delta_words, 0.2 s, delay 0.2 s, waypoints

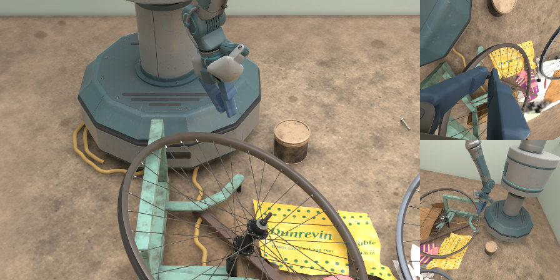R 32 991 1182, 24 96 -15, 76 -28 -58, 7. Camera 1285, -1 68 74, 100 2 0

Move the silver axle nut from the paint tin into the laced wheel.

R left 46 up 27 near 11 tipnear 2 cw 2 tipright 2 close 6
